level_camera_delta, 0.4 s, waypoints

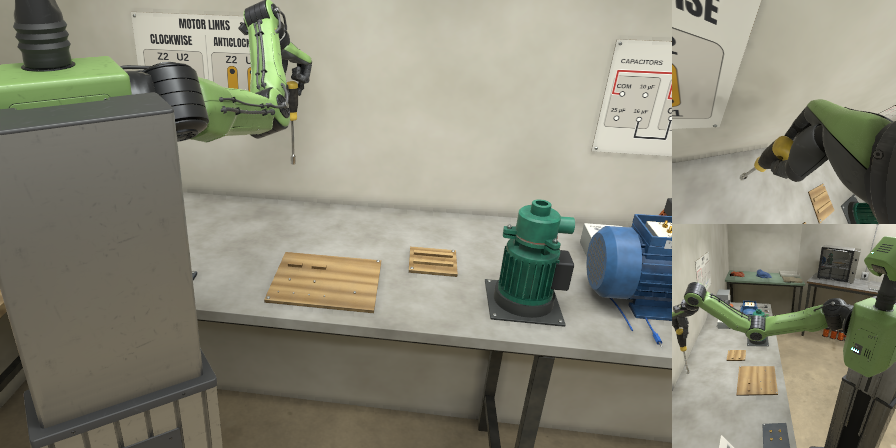R -105 404 1544, 0 100 -1, 74 1 67, 14, tips 16 25 124, 15 63 125, 6 45 63, -10 43 56. Base. Camera 767, 1 46 89, 100 -2 0

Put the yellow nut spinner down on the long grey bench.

R599565452485549499486t500517496i503482494m500500499r500500500
